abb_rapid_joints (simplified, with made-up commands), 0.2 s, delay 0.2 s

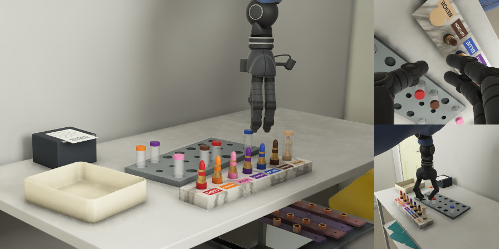R joints 123 32 -122 122 -60 19 54, 628 -107 124, -5 7 -100, -55 83 9, 26, tips 0 -25 177, 15 24 178, -15 23 178. Torso joints 570. Camera 67 1276 472, 47 -85 -24, -87 -49 2
MoveAbsJ [122.7,31.8,-121.8,122.1,-60.5,19.3,54.0], v10, fine, tool0;
g_MoveTo 25.5;
Set_thumb [0.0,-24.6,176.7];
Set_index [15.2,23.8,178.1];
Set_middle [-15.2,23.1,178.4];
Set_torso [570.3];

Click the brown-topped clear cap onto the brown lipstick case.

MoveAbsJ [118.9,24.0,-121.7,110.3,-59.2,20.3,53.0], v300, fine, tool0;
g_MoveTo 23.8;
Set_thumb [0.0,-23.6,176.7];
Set_index [15.2,22.2,178.1];
Set_middle [-15.2,22.1,178.4];
Set_torso [571.7];
